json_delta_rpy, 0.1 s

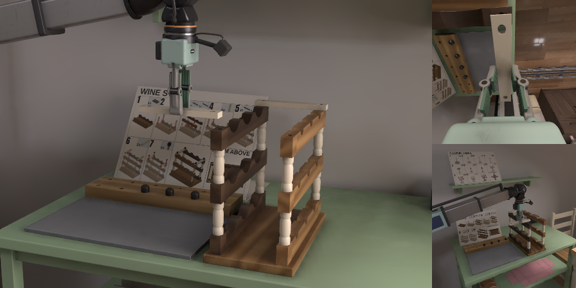R 841 20 1121, 0 0 -100, -1 -100 0, 25. Camera 1332 -1122 1336, -33 92 -23, 94 34 1

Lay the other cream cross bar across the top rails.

{"arm": {"position": {"x": 23.1, "y": -0.3, "z": 1.4}, "grip": 0.00}}
